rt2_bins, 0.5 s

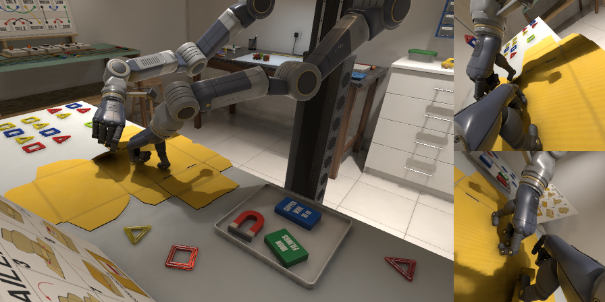R 678 -182 837, 34 11 -93, 42 87 26, 30, tips 16 16 107, 16 78 108, 6 44 74, -10 40 66, -22 39 60. L 613 -110 800, 1 -1 -100, -34 94 -1, 30, tips 16 -16 107, 16 -78 107, 6 -44 74, -10 -41 66, -22 -39 60. Base. Camera 961 498 1209, -65 -60 -47, -69 72 3

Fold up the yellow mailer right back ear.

0 128 130 126 128 128 128 176 128 128 128 128 128 128 128 128 128 128 128 128 128 128 128 128 128 128 128 128 128 174 128 128 128 128 128 128 128 128 128 128 128 128 128 128 128 128 128 128
